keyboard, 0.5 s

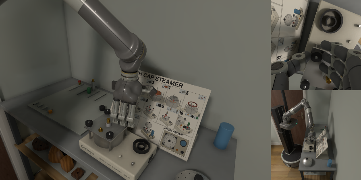R -6 402 535, 0 100 0, -30 0 -95, 24, tips 0 -23 176, 30 19 177, 0 24 179, -30 20 177. Base. Camera 1342, 3 45 89, 100 -7 0

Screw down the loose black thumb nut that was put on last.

> e4 z4 thumb 0 -6 1 index 0 3 0 middle 0 9 2 ring 0 2 -1
